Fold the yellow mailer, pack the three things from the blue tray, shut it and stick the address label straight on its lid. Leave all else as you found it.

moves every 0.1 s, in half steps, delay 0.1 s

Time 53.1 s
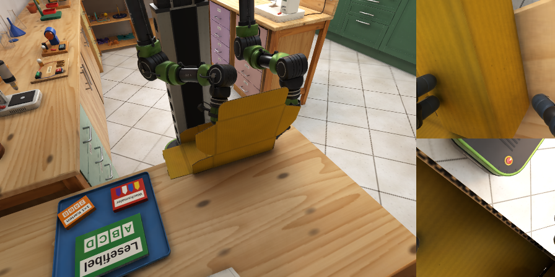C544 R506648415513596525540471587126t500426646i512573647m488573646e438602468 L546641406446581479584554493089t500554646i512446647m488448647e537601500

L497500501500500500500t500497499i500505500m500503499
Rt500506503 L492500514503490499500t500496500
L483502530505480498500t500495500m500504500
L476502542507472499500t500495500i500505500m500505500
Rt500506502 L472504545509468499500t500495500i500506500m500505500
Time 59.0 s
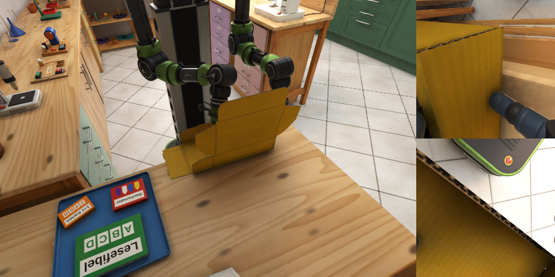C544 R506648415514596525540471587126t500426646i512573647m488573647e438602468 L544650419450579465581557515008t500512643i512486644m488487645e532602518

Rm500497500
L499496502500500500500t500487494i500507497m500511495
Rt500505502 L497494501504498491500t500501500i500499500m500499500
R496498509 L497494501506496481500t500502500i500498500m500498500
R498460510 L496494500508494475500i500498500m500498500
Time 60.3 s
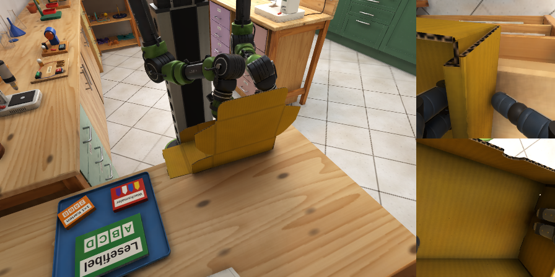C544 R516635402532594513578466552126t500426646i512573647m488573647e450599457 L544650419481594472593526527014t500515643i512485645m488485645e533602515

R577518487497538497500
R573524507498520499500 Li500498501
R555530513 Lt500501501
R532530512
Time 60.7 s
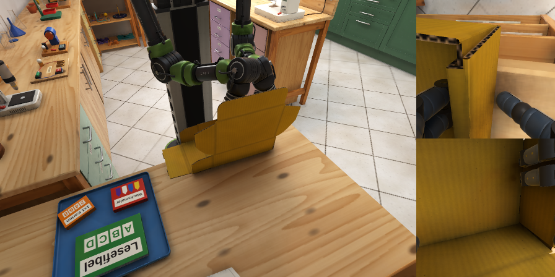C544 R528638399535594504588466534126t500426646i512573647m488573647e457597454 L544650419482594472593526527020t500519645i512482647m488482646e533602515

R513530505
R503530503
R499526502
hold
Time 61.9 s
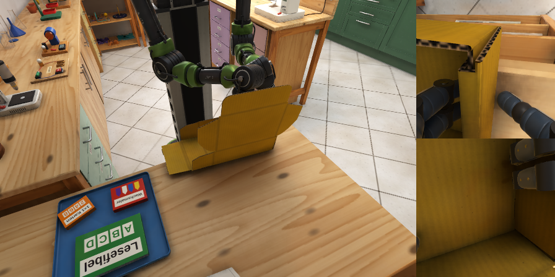C544 R531643399538592504586462533126t500426646i512578644m488576645e456597454 L544650419482594472593526527021t500520646i512481647m488481646e533602515

Ri500483506m500489504
Ri500483506
Rm500490504 L500502500
Ri500483506
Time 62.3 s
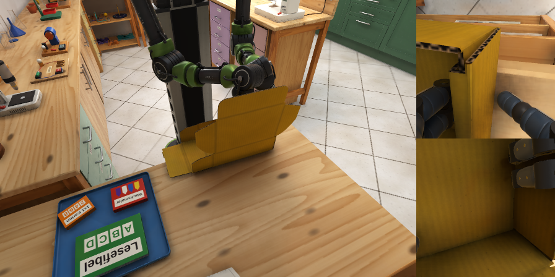C544 R531642399539592505586462533126t500426646i512576646m488574646e456597454 L544650419482594472593526527021t500520646i512481647m488481646e533602515

Rm500490503
Ri500483505
Ri500483505
Ri500483505
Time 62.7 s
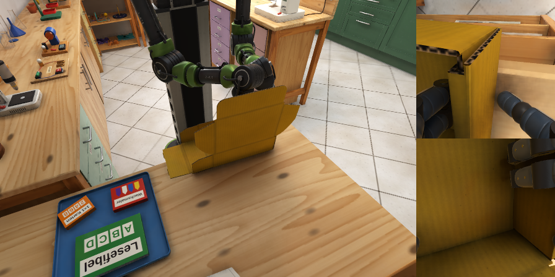C544 R531642399539592505586462533126t500426646i512574646m488572647e456597454 L544650419482594472593526527021t500520646i512481647m488481646e533602515

Ri500483505m500492503
Rm500492502 Lt500501500
R487490501495500507500t500509499i500486501m500489500 Lt500507500i500494500m500494501
R472452499491500501500t500511500m500488500
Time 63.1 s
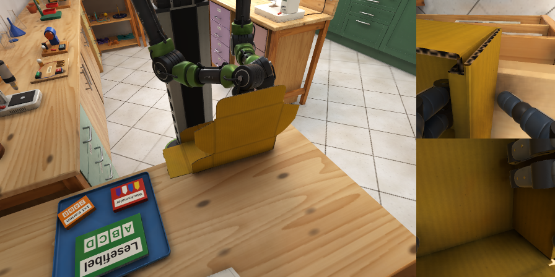C544 R531642399539592505586462533126t500427646i512574646m488572647e456597454 L544650419482594472593526527022t500520646i512481647m488481646e533602515

R448424495487500495500t500511500i500487501m500489500 Lt500505500
R419408491484500487500t500511500i500489500m500490500 Lm500497500
R394418498486500481500t500511500i500489500m500489500
R377432508489502476500t500511500i500489500m500489500
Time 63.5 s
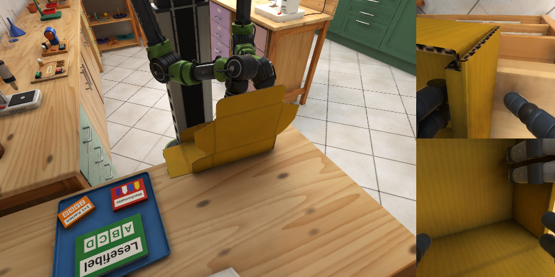C544 R523632398543590499585460536098t500442646i512557647m488556647e448600459 L544650419482594472593526527034t500526646i512476647m488475647e533602515

R372448526498502473500t500511500i500489500m500489500 L499476502
R370462540508502471500t500500499i500500499m500500499 L501444503
R371474553520504469500t500510500i500493500m500493500 L504414502
R372480561526504470500t500503500i500496500m500497500 L506404502
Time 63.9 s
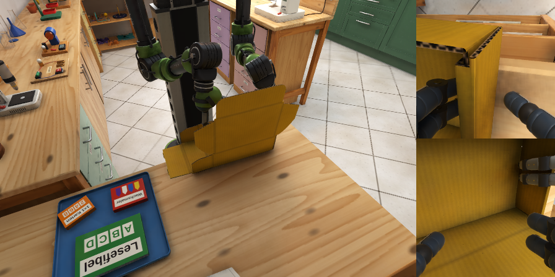C544 R503623401556583498578448535080t500451646i512548647m488547647e433602471 L544646419482594472593526527034t500526646i512475647m488475647e533602515

R375484564529504469500t500504500 L516420498504502506500
R374486566527506468500t500512498i500490499m500490499 L531452494510502513500
R387510561524508469500t500502500i500499500m500499500 L536486492514502517500
R405544555521510470500t500498500 L533512490519502517500
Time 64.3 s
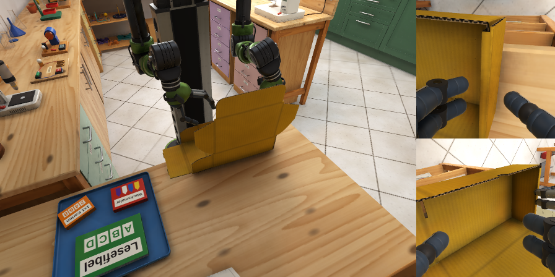C544 R483621411570571508568431523062t500461645i512540646m488539646e426601487 L547634418478594475592528527034t500526646i512475647m488475647e534602509

R435584540517510477500m500504500 L522524494516502513500
R464612524513508486500 L512528498
R485602511 L504526502
R496568505 L501526503
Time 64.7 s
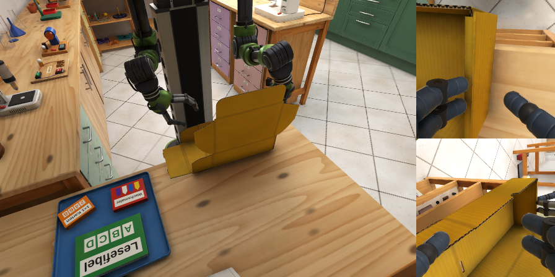C544 R473633417579561511560421513069t500456645i512542647m488542647e428599498 L550637417471594482590533528035t500526646i512474646m488475647e535601504

L499526502
R499510502 L499526502
Li500503501m500502500
Li500504501m500503500
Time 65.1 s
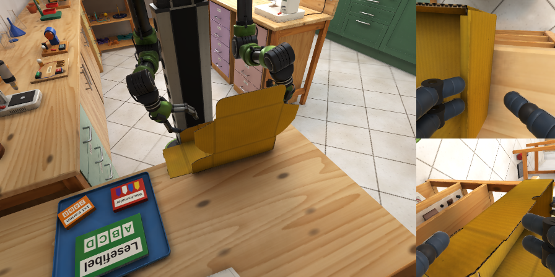C544 R472639418579561511559421512069t500456645i512543647m488543646e428598499 L550638417470594482590534528037t500526646i512472646m488473646e535601504

Li500505501
L498520504m500504501
Li500506502
Lm500505501
Li500507502
Li500507501
R503500497 Li500508501m500505500
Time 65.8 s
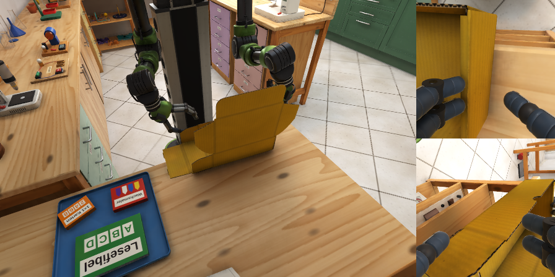C544 R472639418579561510560421512069t500456645i512543647m488543646e428599499 L550638417469593481590535528036t500526646i512473647m488474647e535601504

R504500495 Lm500505500
Li500508500
Li500508500m500505500
Li500508500
Lm500505500
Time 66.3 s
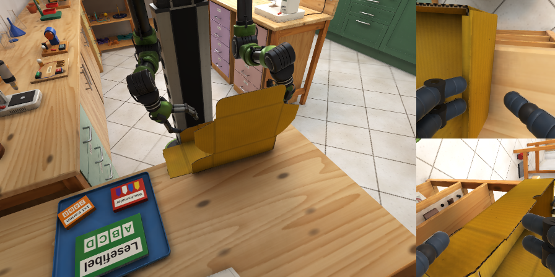C544 R473639417579561510560421512069t500456645i512543647m488543646e428599498 L550638417469593481589535528035t500526646i512474646m488475647e535601504

hold
L499518502502500494500t500504500i500504501m500501500
L497490501495504491500t500512500i500494501m500490500
L490460498488510486500t500517500i500485501m500482500
L477454488488528482500i500482501m500479500
L466456479494548478500i500486500m500489500
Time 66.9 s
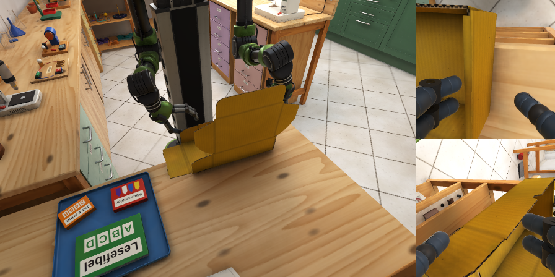C544 R473639417579561511560421512069t500456645i512543647m488543646e428599498 L549634417473594479592531522063t500541646i512462648m488460647e534602506

L455474472501562477500i500494499m500497500
L452484469506568476500i500499499
L451490468508568475500
L451490466508568475500
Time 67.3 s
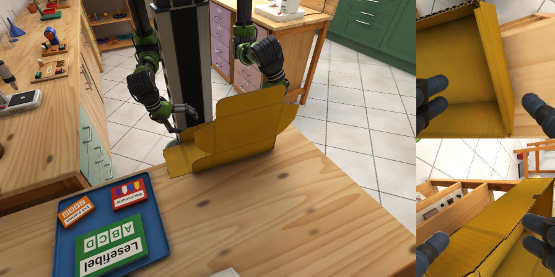C544 R473639417579561510560421512069t500456645i512543647m488543646e428599498 L542631412480597490598519489070t500544646i512457647m488456647e533601501

L451490468508570477500
L452494469508568477500
L457514473506562481500
L464538478507550483500
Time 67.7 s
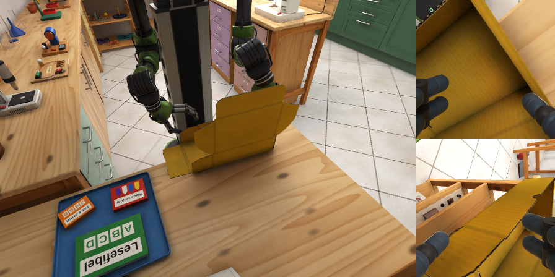C544 R473639417579561510560421512069t500456645i512543647m488543646e428599498 L535630407491600500588508454070t500544646i512457647m488457647e531600497

L478566486505532489500
L488584493
L496590498
L499586502
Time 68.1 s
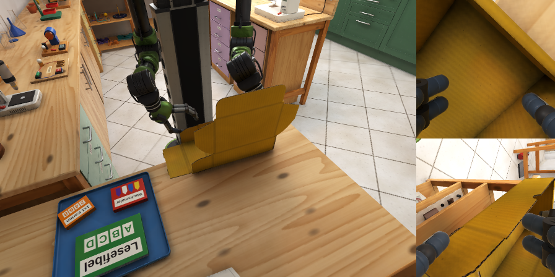C544 R473639417579561511560421512069t500456645i512543647m488543646e428599498 L532642405496600504581505442070t500544646i512457647m488457647e530600497

L499580502497502501500
L498570504
L498550504
hold
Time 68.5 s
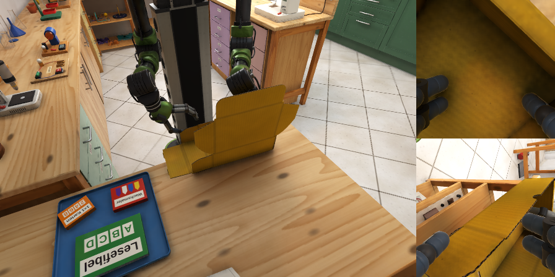C544 R473639417579561510560421512069t500456645i512543647m488543646e428599498 L532652405496600502581504441069t500543645i512457647m488457647e530601499

L498520504
hold
hold
R506502470496500498500 Lt500501501
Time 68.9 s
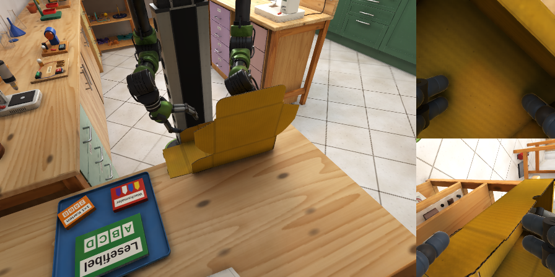C544 R473639417579561510560421512069t500456645i512543647m488543646e428599498 L532653405498600501581502441069t500543645i512457647m488457647e530601500

R511504444493498497500 Lt500502501
R526504424490498493500
R543506425490496493500
R563506438489492495500
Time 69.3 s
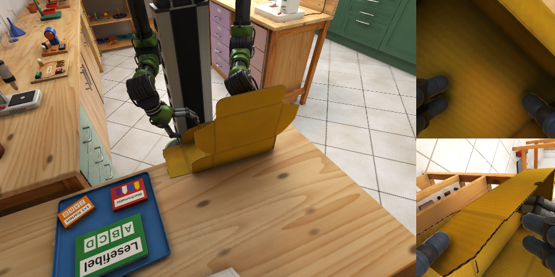C544 R476640408580559509557420516069t500456645i512543647m488543646e429601490 L532653405498600501581502442069t500543645i512457647m488457647e530601500

R577508457490488498500 Lt500502502
R587508480492486499500
R590508504494484499500 Lt500503502m500501499
R584508527494486499500
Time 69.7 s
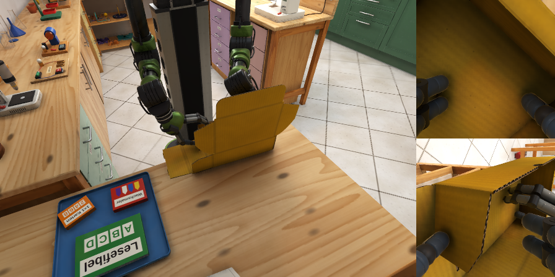C544 R488641403580559512555420524070t500456645i512543647m488543646e428602483 L532653405499600500581501442069t500543646i512457647m488457647e530601500

R575506547494488499500
R559506566494488499500 Lm500499500
R542504575494490499500
R525504559496492498500 Lt500504501
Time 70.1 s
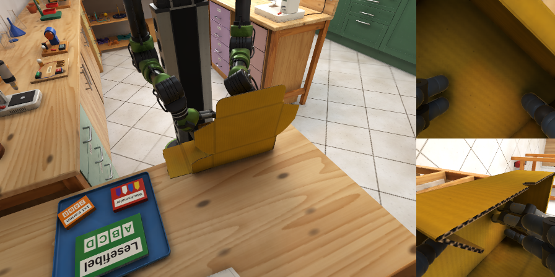C544 R499642412579560515554421531070t500456645i512543647m488543646e425601485 L532653405499600500581501442069t500543646i512457647m488457646e530601500

hold
hold
R503498497 L501518503
R502494466 Lt500504500
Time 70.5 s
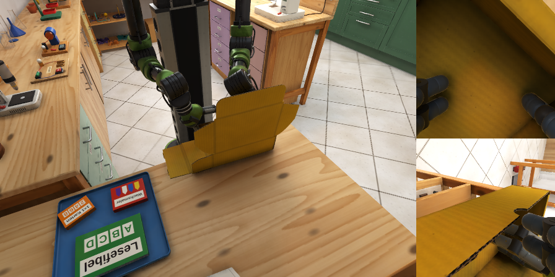C544 R500642416579559516552421533070t500455645i512543647m488543646e423601487 L532653405499600500581501442069t500544646i512457647m488457646e530601500

R499486430
R492480401
R482476394496500498500
R456482414483500493500 Lt500504501
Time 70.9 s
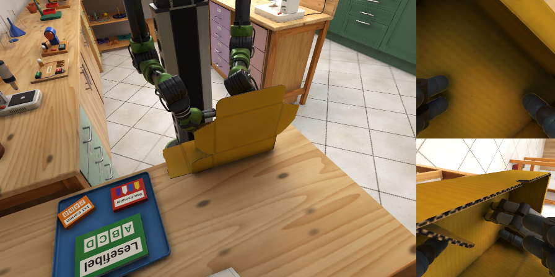C544 R499640404579559516552421533070t500456645i512543647m488543646e429602478 L532653405498600500581502441070t500544645i512457647m488457646e530601500

R428490439467498486500
R404502450454498480500
R390508447448498478500
R389512433451500481500
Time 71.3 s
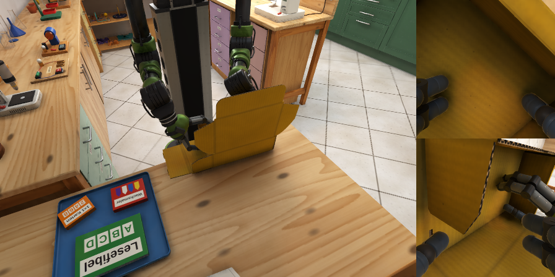C544 R486639394585553506544425549070t500456645i512543647m488543646e429602483 L532653405498600500581502441070t500544645i512457647m488457646e530601500

R398516417457502484500
R434514405463502489500
R477514397471502492500
R519510406479502493500
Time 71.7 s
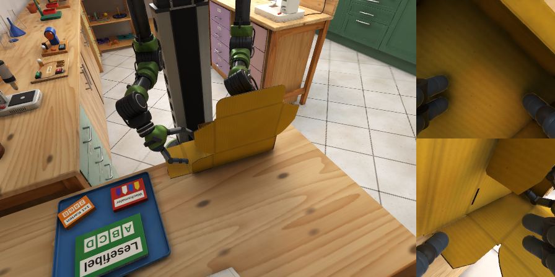C544 R474641380589546495538434564070t500456645i512543647m488543646e431602479 L532653405498600500581502441070t500544645i512457647m488457646e530601500

R547508425486502496500 Lt500505502
R567504466
R571500506499500502500
R544498545506500502500 Lt500505501
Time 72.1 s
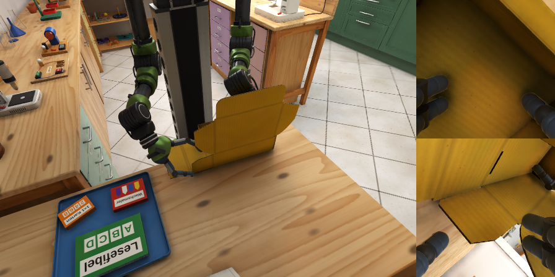C544 R482641371589544493537437568070t500456645i512543647m488543646e431602473 L532653405499600500581501442069t500544646i512457647m488457646e530601500

R511498566511500505500
R497500579514502504500
R501502585517500505500
R523502584525500508500 Lt500505500
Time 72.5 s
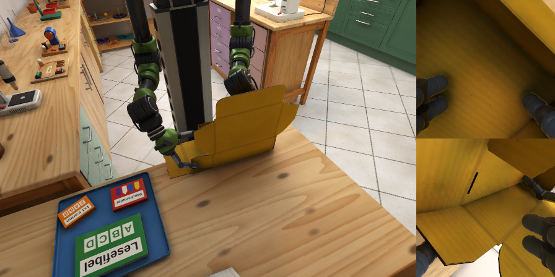C544 R484641383588547495539433563070t500456645i512543647m488543646e430602482 L532653405499600500581501441070t500544646i512457647m488457646e530601500

R544502575533500514500
R564502558537502516500 Lt500505500
R579502540535502515500
R589502516529502513500t500501500
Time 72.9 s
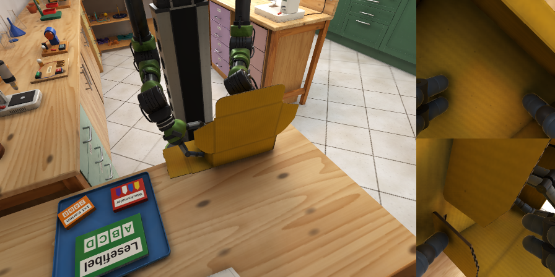C544 R492642393584553503545426550070t500455645i512543647m488543646e428602483 L532653405498600500581501441070t500544645i512457647m488457646e530601500

R590502497526500511500
R589502475522500509500
R579502462520500509500
R558502466
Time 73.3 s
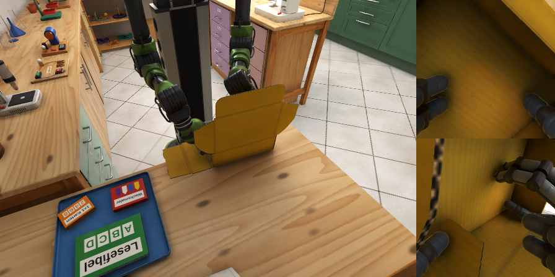C544 R506642392581557510549423540070t500456645i512543647m488543646e432602471 L532653405498600500581501441070t500544645i512457647m488457646e530601500

hold
Lt500505501
R503500497
hold
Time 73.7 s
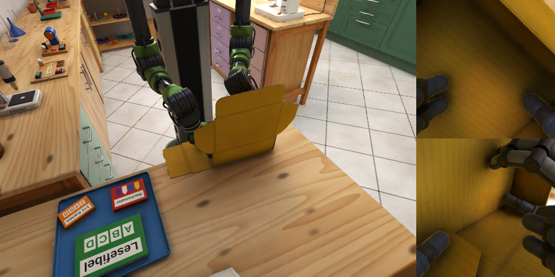C544 R510642389580558512551422538070t500456645i512543647m488543646e435602466 L532653405498600500581501441070t500544645i512457647m488457646e530601500

hold
R474488519
R451472538
R439446541
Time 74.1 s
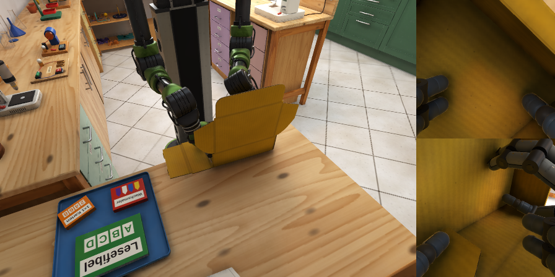C544 R507641391581558512550422538070t500456645i512543647m488543646e433602469 L532653405498600500581502441069t500543645i512457647m488457646e530601500

R444422530
R454410511 Lt500506501
R456414496502500501500
R432442482504500502500
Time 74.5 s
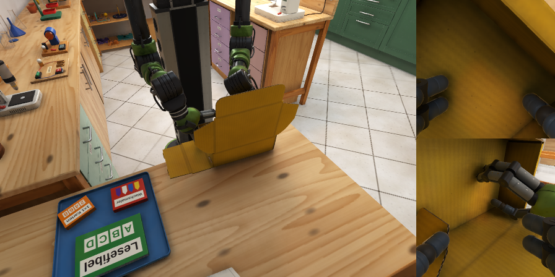C544 R498628395581558511551423538070t500456645i512543647m488543646e431602473 L532653405498600500581502441070t500544645i512457647m488457646e530601500

R400472475506504502500
R376502486512512507500
R364520503518520510500
R361532521522526514500
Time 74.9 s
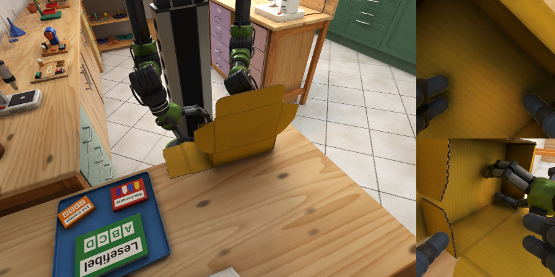C544 R480625392580560510554422531069t500456645i512543647m488543646e431602473 L532653405498600500581502441070t500544645i512457647m488457646e530601500

R360536527524528515500
R363544526524528515500
R366552523522524514500
R373568513517520512500
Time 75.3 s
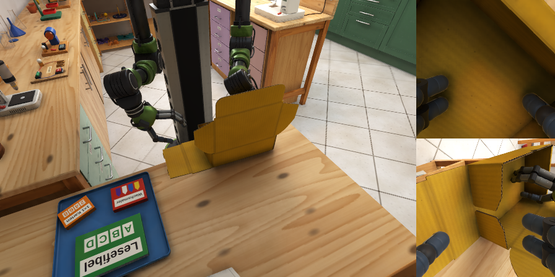C544 R458632396577564506563423513069t500456645i512543647m488543646e432602478 L532653405498600500581502441070t500544645i512457647m488457646e530601500

R378582505513514510500
R388594493
R395604486
R411612484
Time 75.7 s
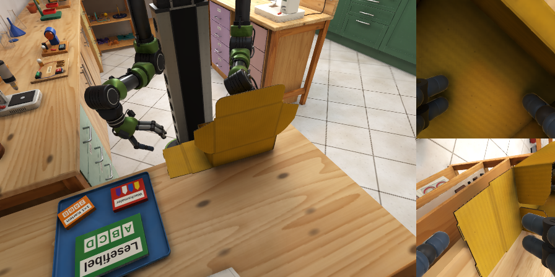C544 R439645396575566505566425505069t500456645i512543647m488543646e432602476 L532653405498600500581501441070t500544645i512457647m488457646e530601500

R428618485
R458622491
R489618495
R528594505
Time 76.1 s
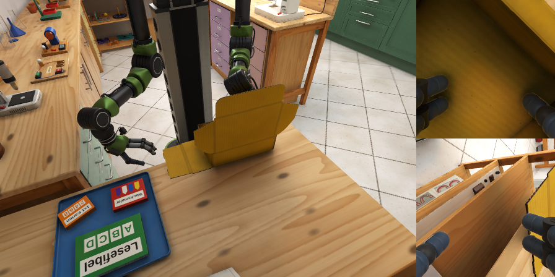C544 R430664394575566505566425504069t500456645i512543647m488543646e431602471 L532653405499600500581501442070t500544645i512457647m488457646e530601500

R555560513
R568514518
R564478519 Lt500505502
R547444513
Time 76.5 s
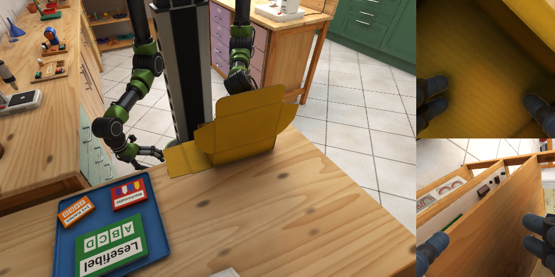C544 R439670396574567505567426505069t500456645i512543647m488543646e432602475 L532653405499600500581501442070t500544646i512457647m488457646e530601500

R529422508
R521410502499500497500 Lt500505501
R520406500498498495500 Lt500505500
R529408499499496493500
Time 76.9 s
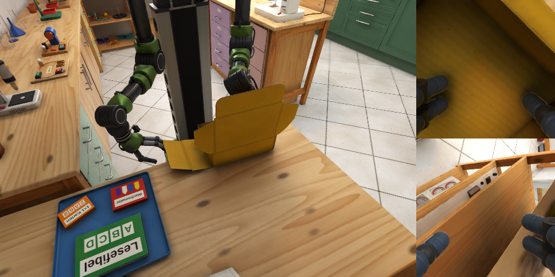C544 R443657397574567504567425505069t500456645i512542647m488543646e433602479 L532653405499600500581501441070t500544646i512457647m488457646e530601500

R538412499497494492500
R551420498496494490500i500502499
R561426495496494485500
R570436493496492483500
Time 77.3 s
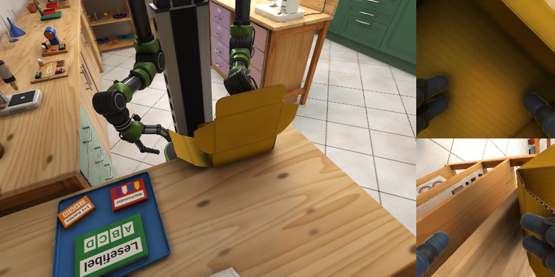C544 R450644397577563505563423509069t500456645i512542646m488543646e432602480 L532653405499600500581501441070t500544646i512457647m488457646e530601500

R577442494496492483500i500503500
R583450494497494486500
R588458498497494486500
R593468501498494488500
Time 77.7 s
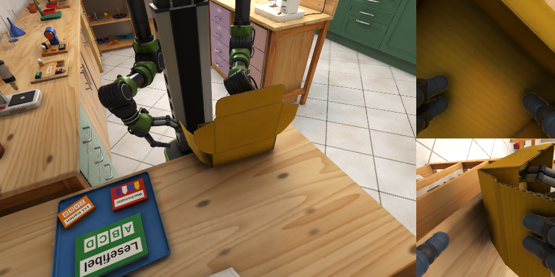C544 R463635396582557507556418513070t500456645i512543646m488543646e432602479 L532653405499600500581501441070t500544646i512457647m488457646e530601500

R594476503498492490500
R595486506498490495500 Lt500504500
R595496508497490501500i500502501
R584510512493492517500
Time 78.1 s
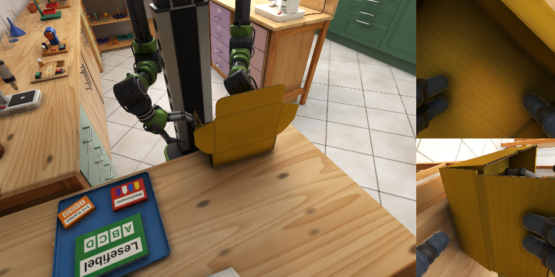C544 R478632397583554511552416516070t500456645i512543646m488543646e431602478 L532653405499600500581501441070t500544645i512457647m488457646e530601500

R572520515487496536500
R558528516482498553500
R548532514479500559500
R533526510483500545500
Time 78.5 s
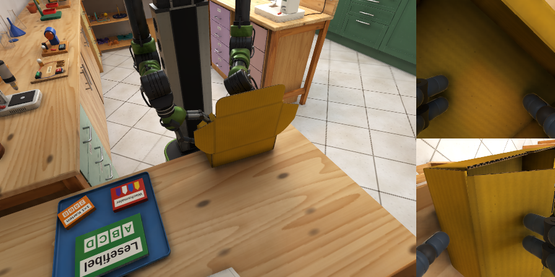C544 R487636399568572508569432523070t500456645i512544647m488543646e430602477 L532653405498600500581502441070t500545645i512457647m488457646e530601500

Lt500504501
hold
Ri500499500
hold
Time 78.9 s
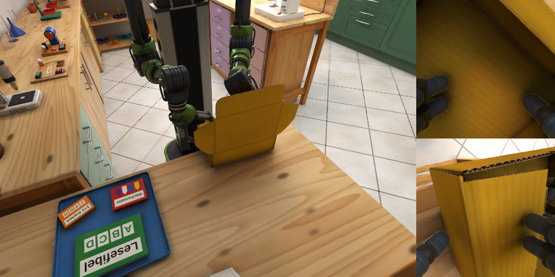C544 R489638400560580504576441526071t500456645i512545647m488543646e429602476 L532653405498600500581502441070t500544645i512457647m488457646e530601500

hold
R511512500495498513500t500505500i500496500m500495500 Lt500504502
R516524503491494527500i500495500
R523540503485492541500t500505500m500495500
R520550504481492550500t500505500i500495500m500495500
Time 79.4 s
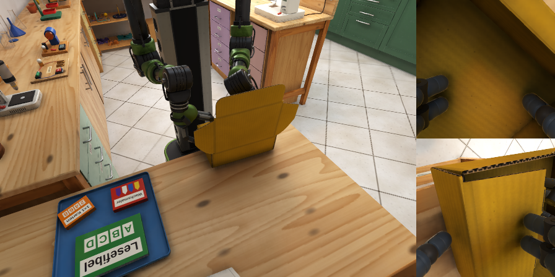C544 R490640400554584503580448529063t500460645i512542647m488539646e430602475 L532653405498600500581501441070t500544646i512457647m488457646e530601500

R514544504481496544500t500505500i500501500m500495500
R506530501484500532500t500505500m500495500
R500520500489502521500t500505500i500495500
R496516498491502516500t500505499m500497500 Lt500505500
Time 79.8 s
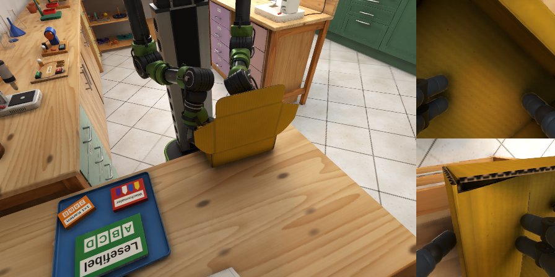C544 R492646400534594495589470535056t500465645i512542647m488535646e432602472 L532653405499600500581501441070t500544646i512457647m488457646e530601500

R494516498493502512500t500505499i500493500m500496500
R494514498493502510500t500505499i500494499m500495499
R494512499493502510500m500494499
R494512499493502510500t500504500i500495500m500494500
